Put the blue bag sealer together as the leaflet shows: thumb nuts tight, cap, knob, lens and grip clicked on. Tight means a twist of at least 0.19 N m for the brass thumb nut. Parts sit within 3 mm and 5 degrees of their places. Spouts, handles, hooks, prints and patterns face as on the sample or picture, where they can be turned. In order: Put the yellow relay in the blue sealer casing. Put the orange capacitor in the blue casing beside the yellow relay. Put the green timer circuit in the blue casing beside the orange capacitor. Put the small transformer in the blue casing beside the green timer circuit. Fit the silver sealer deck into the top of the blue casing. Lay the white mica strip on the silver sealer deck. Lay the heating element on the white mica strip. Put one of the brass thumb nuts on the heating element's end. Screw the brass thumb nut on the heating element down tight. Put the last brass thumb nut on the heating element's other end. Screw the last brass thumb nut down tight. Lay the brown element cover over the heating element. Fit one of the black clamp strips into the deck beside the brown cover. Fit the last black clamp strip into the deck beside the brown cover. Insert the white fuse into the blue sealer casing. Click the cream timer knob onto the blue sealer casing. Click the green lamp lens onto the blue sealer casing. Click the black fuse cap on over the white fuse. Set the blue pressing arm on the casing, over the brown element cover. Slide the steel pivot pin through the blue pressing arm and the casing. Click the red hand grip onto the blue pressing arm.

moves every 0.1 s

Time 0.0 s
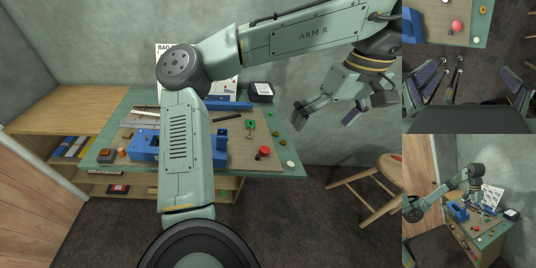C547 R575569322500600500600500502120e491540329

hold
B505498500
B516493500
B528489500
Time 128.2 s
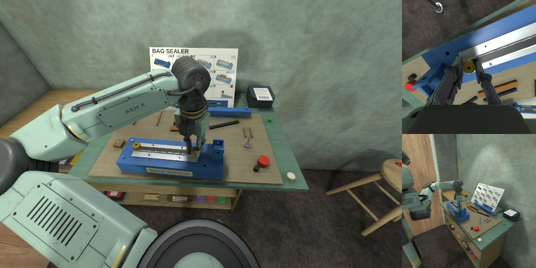C547 R494602331500600500418500557025e418561286

R500500501500533500500
R500500501500512500500
hold
hold
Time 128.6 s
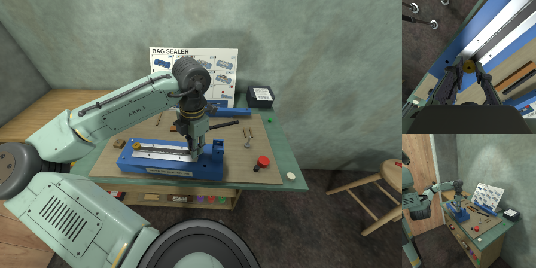C547 R494602331500600499438500579025e418565289

R500500501501488500510e500492496
R500500501501475500506
R500500500500460500500e500481491
R500500500500450500500
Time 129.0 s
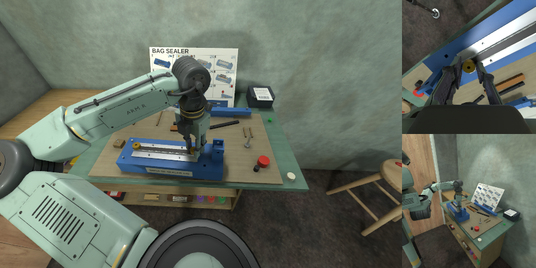C547 R494602331500600500415500553031e418560286

R500500500500446500500e501474488
R501500500501445500500
R500500500501445500500e504473487
R500500499500444500500
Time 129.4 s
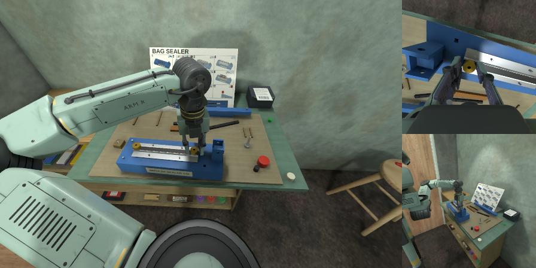C547 R494602331500600500403500474031e419549281

R500499500500445500500e502489495
R500500500500444500500e499501500
R500500500500444500500e499500499
R500500500500445500500e499502500
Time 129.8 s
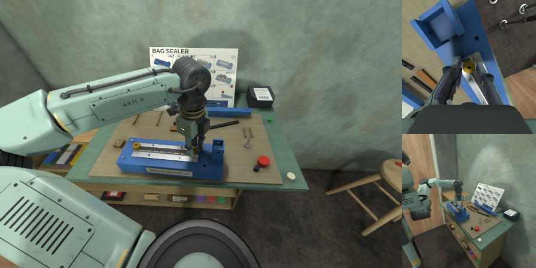C547 R494602331500600500454500411031e419546280

R500500500500445500500e500499499
R500500500500444500500e500500500
R500500500500445501500e499502501
R500500500500445500500e501499500
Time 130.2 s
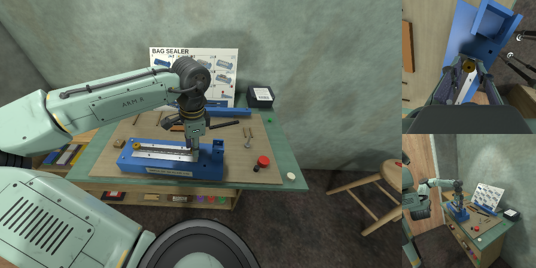C547 R494602331500600500534500406031e419546280

R500500500500444500500e499501500
R500500500500444500500e500500500
R500500500500445500500e501501501
R500500500500446501500e500501501
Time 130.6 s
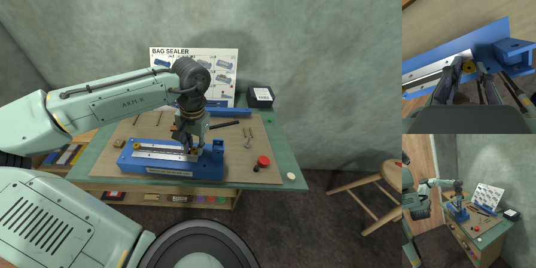C547 R494602331500600500592500461031e419546280

R500500500500444501500e500499500
R500500500500444500500e499502500
R500500500500445500500e499500499
R500500500500444500500e500500500
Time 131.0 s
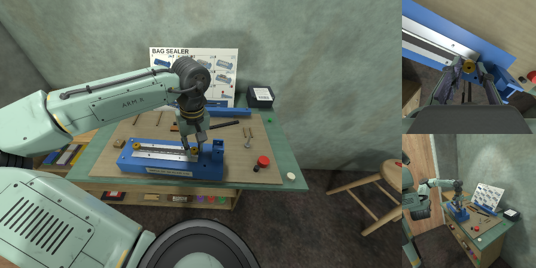C547 R494602331500600500591500542031e419546280

R500500500500444500500e500501500
R500500500500444500500e500499499
R500500500500446501500e499502501
R500500500500446501500
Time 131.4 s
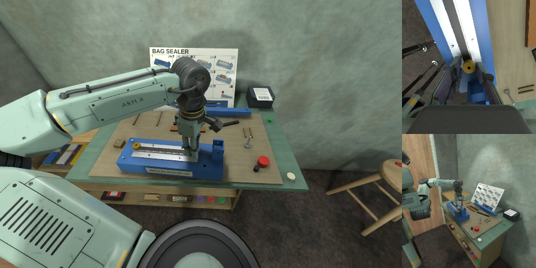C547 R494602331500600500530500595031e419547280

R500500500500456500500
R500499500501472500489
R500500500500506500500
R500501500500538500500
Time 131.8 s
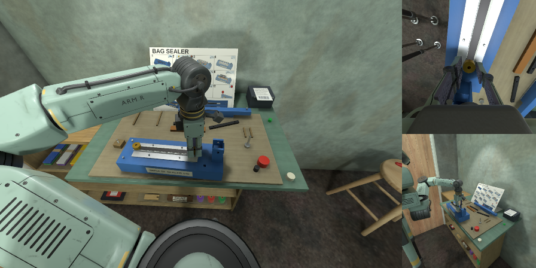C547 R494602331500600500495500600027e420543279

R500500500500553499500
R500500500500556500500
R500500500500556500494e497526512
R500500500500555500500e499509504
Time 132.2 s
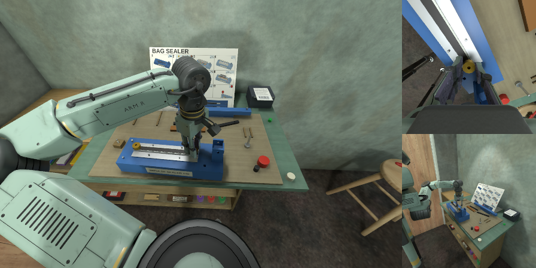C547 R494602331500600500569500572025e418556284

R500500500499556500500e500504503
R500500500500555500500e500500500
R500500500500555500500e500500500
R500500500500555500500e500498499
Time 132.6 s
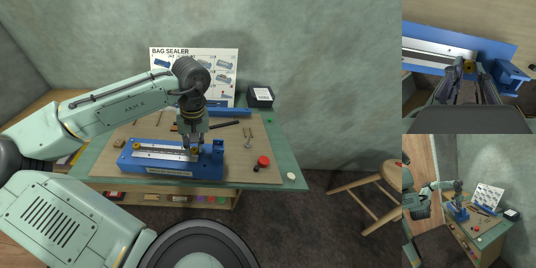C547 R494602331500600500600500497025e418557285

R500500500500555500500e500502501
R500500500500555500500e500500500
R499500500500555500500e501497499
R499500500500555500500e500501500
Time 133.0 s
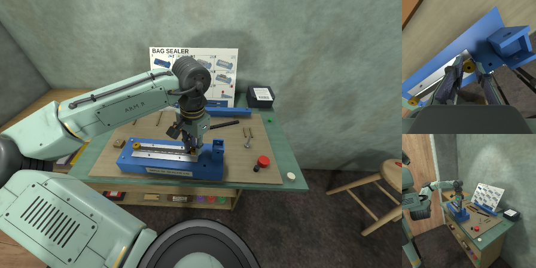C547 R494602331500600500566500425025e418556284

R499500500500556500500e500501500
R499500500500555500500e500502501
R499500500500556500500e501497499
R499500500500554500500e500503501
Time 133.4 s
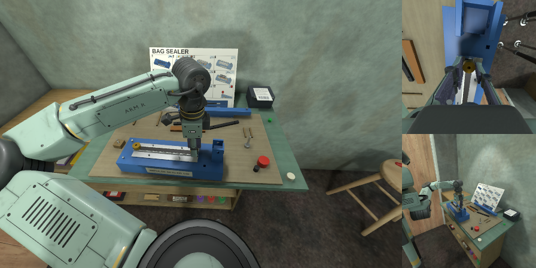C547 R494602331500600500488500401025e418557284

R499500500500555500500e500501500
R499500500499555500500e500499500
R500500501500555500500e501496499
R500500501500555500500e500501501
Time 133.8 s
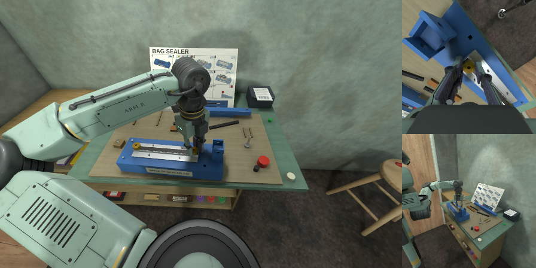C547 R494602331500600500419500442025e418557284

R500500501500555500500e500501501
R500500501500555500500e500503502
R500500500500556500500e500500500
R500500500500555500500e500506503
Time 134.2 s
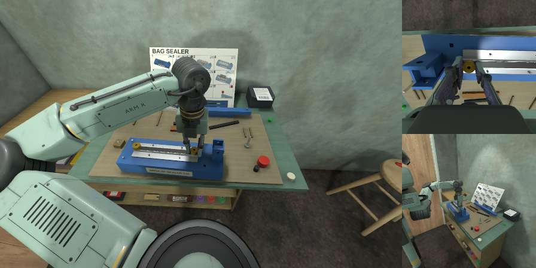C547 R494602331500600500402500521025e418557285

R500500500500555500500
R500500500500551500500e500522510
R500500500500533500500
R500500500500511500500
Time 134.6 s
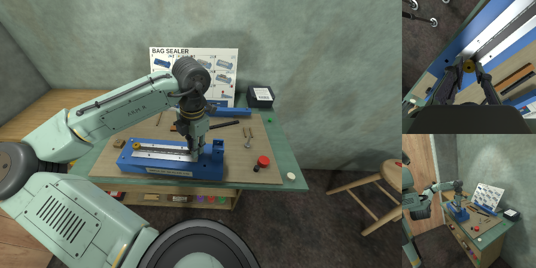C547 R494602331500600500437500578025e418564288

hold
hold
R500500500500488500510
R500500500500475500506e500488495
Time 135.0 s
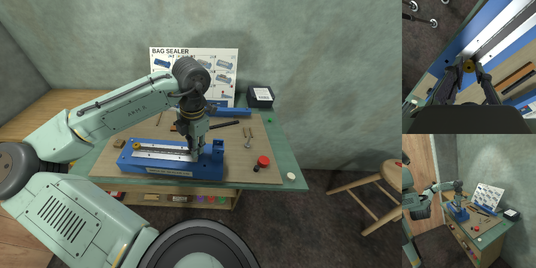C547 R494602331500600500433500575026e418564288

R500500500500461500500
R500500500500451500500e500479490
R500500500500446500500e501474488
R500500500500445500500e502473487
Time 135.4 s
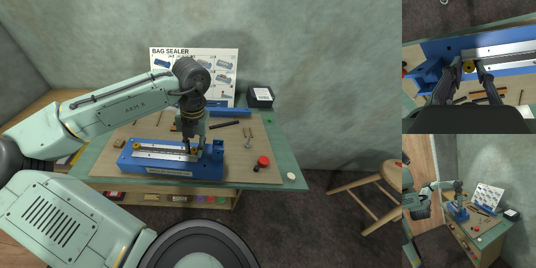C547 R494602331500600500401500517031e418555284

R500500500501444500500
R500500500501446500500
R500500500500445500500e502489495
R500500500500444500500e500498499
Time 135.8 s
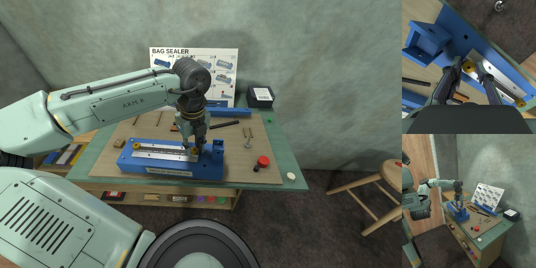C547 R494602331500600500421500439031e419547280

R500500500500444500500e500498499
R500500500500445500500e500501500
R500500500500445500500e500500500
R500500500500444500500e500501500
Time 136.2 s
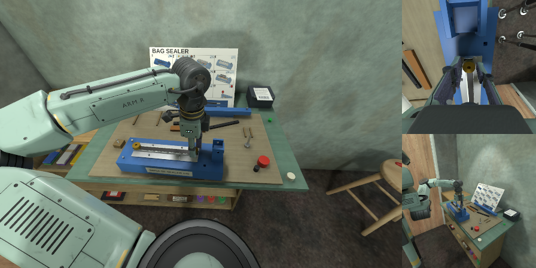C547 R494602331500600500492500400031e419547280

R500500500500444500500e499503501
R500500500500444500500e500499499
R500500500500445500500e500501501
R500500500500444501500e499500500
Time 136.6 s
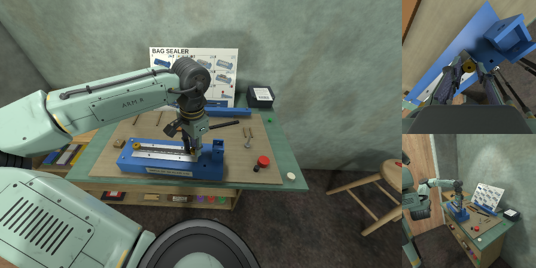C547 R494602331500600500569500428031e419547280

R500500500500445500500e501500501
R500500500500445500500e500502501
R500500500500445500500e500499499
R500500500500446500500e501497499
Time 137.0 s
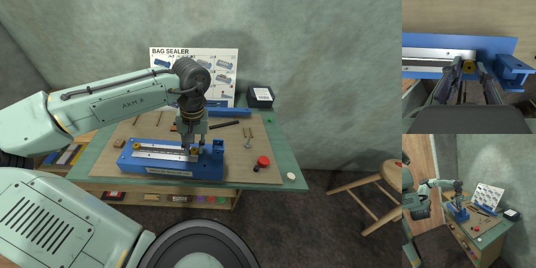C547 R494602331500600500600500502031e419547280

R500500500500445500500e501496498
R500500500500445500500e500500500
R500500500500444500500e501499500
R500500500500444500500e500501500
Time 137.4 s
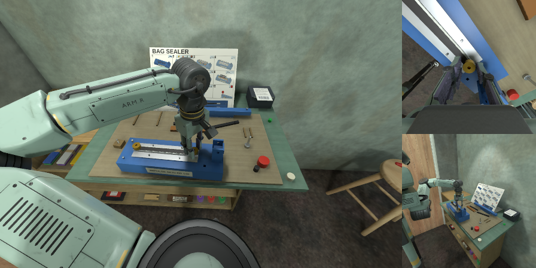C547 R494602331500600500566500575031e419546280

R500500500500445501500e500501501
R500500500500446500500e501499500
R500500500500457500500
R500500500500472500489
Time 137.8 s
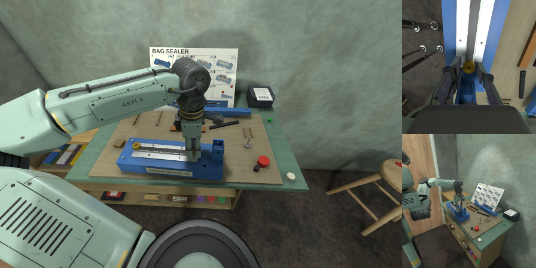C547 R494602331500600500496500600031e420545279

R500500500500506500500
R500500500500538500500
R500500500500554500500
R500500499500557500500e496527512
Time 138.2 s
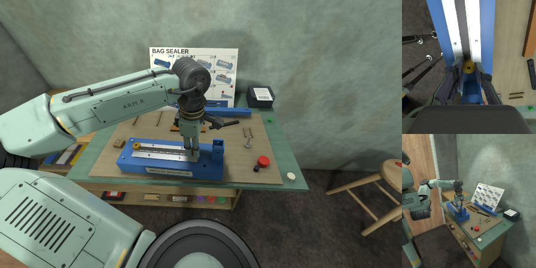C547 R494602331500600500535500594025e418551282

R500500499500555500494
R500500499500556500500e499510504
R500500499499556500500e499505502
R500500499499556500500e500499500
